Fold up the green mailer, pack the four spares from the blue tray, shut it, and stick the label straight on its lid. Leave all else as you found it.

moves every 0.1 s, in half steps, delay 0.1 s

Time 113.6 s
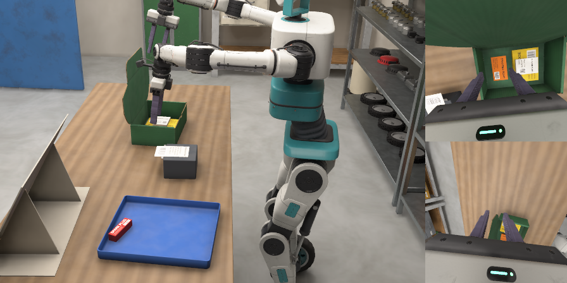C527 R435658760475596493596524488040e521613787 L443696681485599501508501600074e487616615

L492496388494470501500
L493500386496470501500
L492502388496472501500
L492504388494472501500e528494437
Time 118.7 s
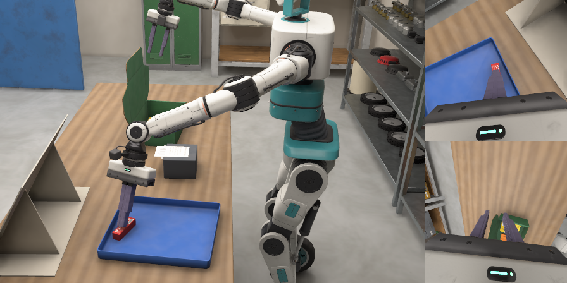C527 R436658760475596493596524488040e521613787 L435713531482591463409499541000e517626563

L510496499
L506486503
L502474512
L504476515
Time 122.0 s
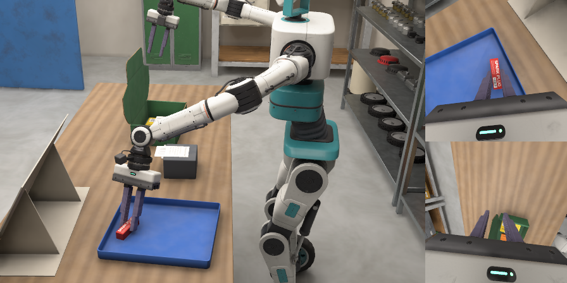C527 R435658760475596493596524488040e521613787 L438718533483591463409500541023e518627562

L500482500
L499462506
L500444514500502498500
Re500498500 L500440538500510498500e516472490
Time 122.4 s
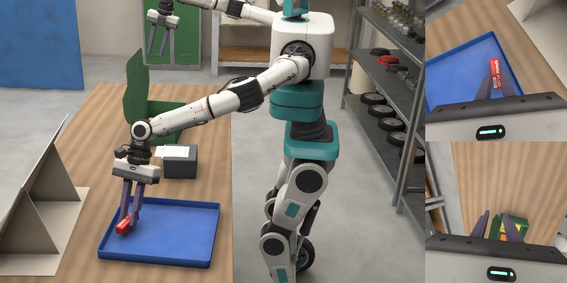C527 R435658760475596493596524488040e521613787 L437712534483591463409500541023e519625561

L501452575503518496500
L502466597505524495500
L500476607505526495500
R500500500 L502482609505526497500
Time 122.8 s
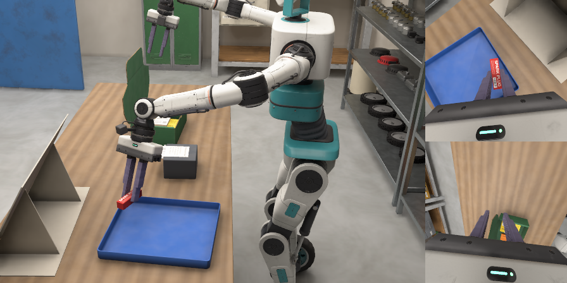C527 R436658760475596493596524488040e521613787 L438702551480593468416501554023e522621559

L502484609505526497500
L500484609505528497500
L500484611503526496500
L502486609502526498500e475486519
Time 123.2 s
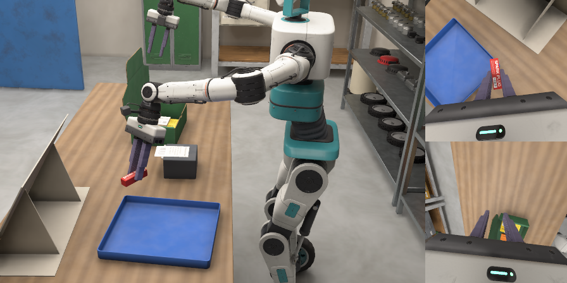C527 R436658760475596493596524488040e521613787 L438698576476594474429501570023e520619560

L504486610502526498500e472484522
L504486610504524499500e470484526
L504488610504524499500
L502488609502524500500
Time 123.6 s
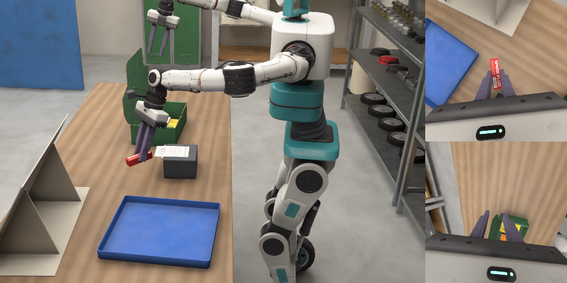C527 R436658760475596493596524488040e522613787 L439695600473594481443501582023e514616565

L504490610502524500500
L506490610502524500500
L506492610502524500500
L508494610502526502500
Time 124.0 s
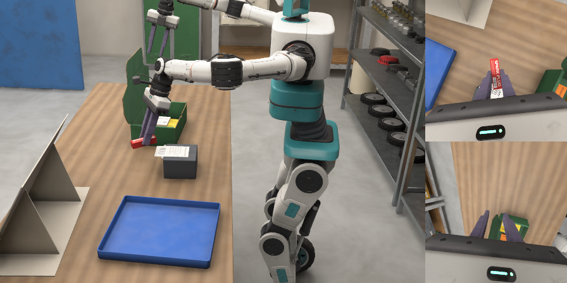C527 R436658760475596493596524488040e521613787 L439693624470594487459500591023e506614574

L508494610502526502500e464490551
L506492610501526504500e463488559
L506494610499528504500e464492563
L508496610499530504500e468494564
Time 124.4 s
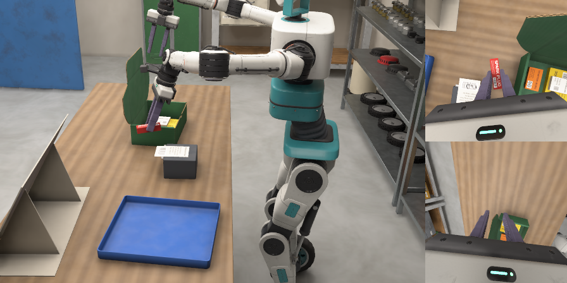C527 R435658760475596493596524488040e521612787 L441692649466594493478499598023e497612586

L508496610501530504500
L508496608501530506500
L509498604499528506500
L507506588499524506500
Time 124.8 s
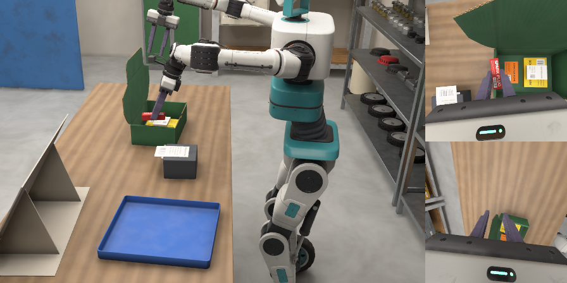C527 R436658760475596493596524488040e521613787 L443691673462592501501499600023e491612600

L504516565499518504500
L502516539502512502500
L502508514
hold
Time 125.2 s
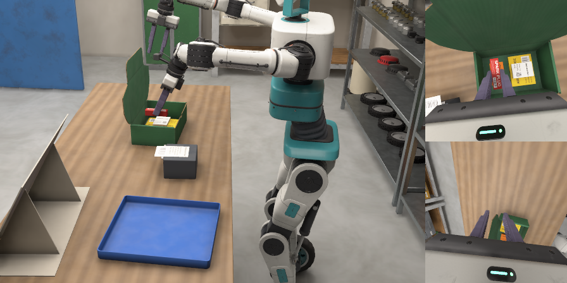C527 R435658760475596493596524488040e521613787 L444694685460591505513500599023e488613611

hold
hold
L498518500
L494540501
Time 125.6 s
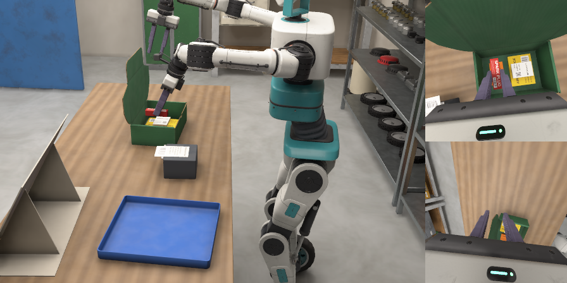C527 R436658760475596493596524488040e522613787 L444694685460591506513500599023e488614610

L494556501
L496564499
L498560500
L500554500
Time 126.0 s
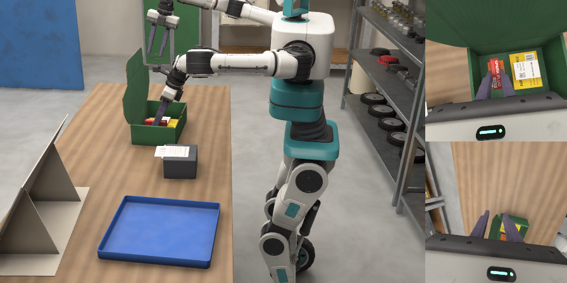C527 R436658760475596493596524488040e522613787 L443707685460592505513500599023e487620612

L500540500
L500526500
hold
L500502500
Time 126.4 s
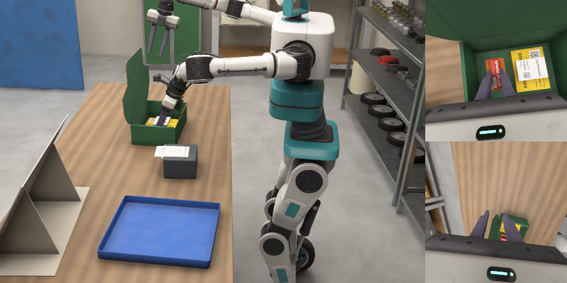C527 R436658760475596493596524488040e522613787 L443715685460591505513500599023e487625614

L500500500
hold
L500500500500500500517
R498500498
R497500495
R497500495
R497500495 L500498500
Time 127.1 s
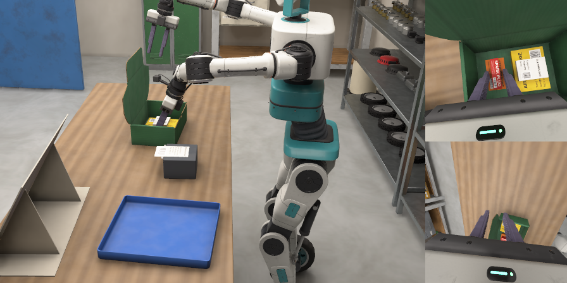C527 R435658759475596493596524488040e521613786 L443715685460591505513500599040e487625614

R497500493 L500482500
R497500493 L500462500
R499500496 L500440500
R499500496 L500420498500498500500e503452490
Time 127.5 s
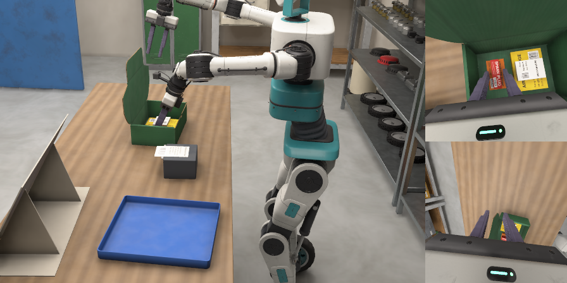C527 R434658758475596493596524488040e520612785 L443711685460591505513500599040e487623613

R497500495 L498414488504486499500e507450483
R497500493 L495418479509476495500
R497500493 L492434473513470494500
R495500491 L490452470513468494500
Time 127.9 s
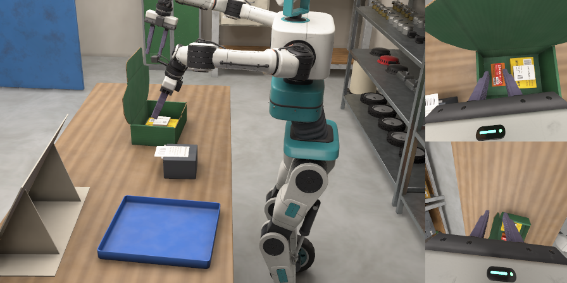C527 R434658757475596493596524488040e520612784 L442693683460592505503496600040e488613609

R495502491 L491464468513466494500
R495502491 L490464470513466494500
R495502491 L492466471513466494500
R494502489 L492466471513466494500
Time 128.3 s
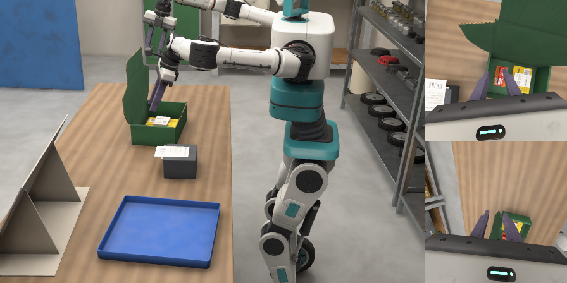C527 R433658755475596493596524488040e519612783 L440683676463593505478486596040e490610603

R494502489 L490466470511466494500
R495502491 L490466472511464494500
R495502491 L490468474511464494500
R495502491 L490468474511466494500
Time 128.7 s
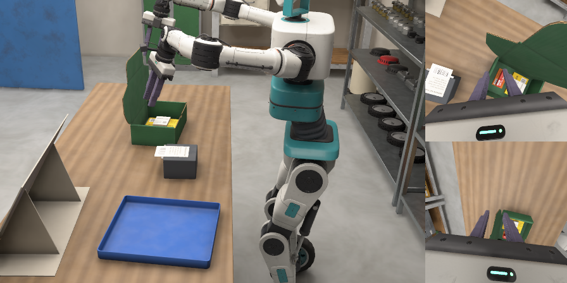C527 R432658753475597493596524488040e518612781 L438676670466594504452479585040e492608598

R495502491 L487468478511466496500
R495504491 L487470480511466496500
R497504493 L485470482511466494500
R499506496 L478470485509464495500
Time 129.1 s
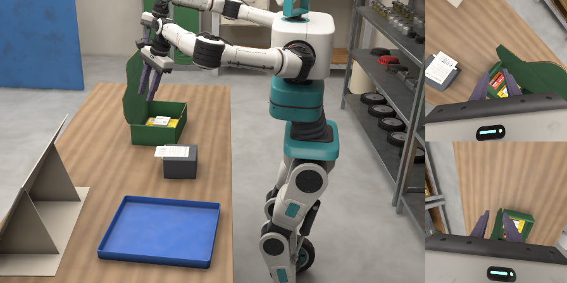C527 R431659751475596493596524488040e517612779 L436669665469595504431475567040e493606596

R498506498 L473472488509464495500
R498506498 L467472491509466495500
R498504498 L461474492509466495500
R499504496 L458474494509466495500
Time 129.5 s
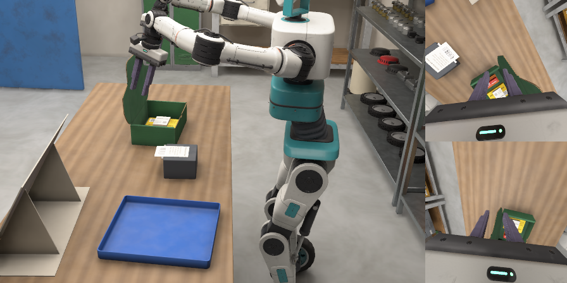C527 R430660750475596493596524488040e517613778 L430662662473596503414474544040e493605599

R499506496 L458478496509466495500
R499506496 L462486496509470497500
R498506498 L470502496504478499500
R498504498 L480512497502484498500
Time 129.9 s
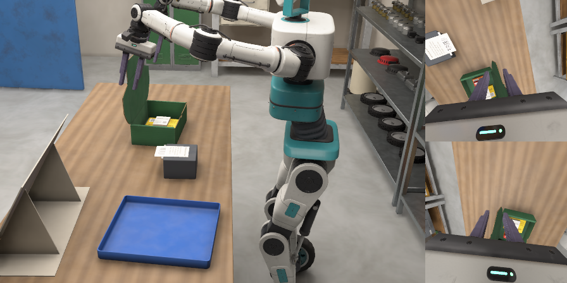C527 R430661749475596493596524488040e516613778 L421658661476597503405475519040e491604606

R498502498 L490510499
L496504499
hold
hold
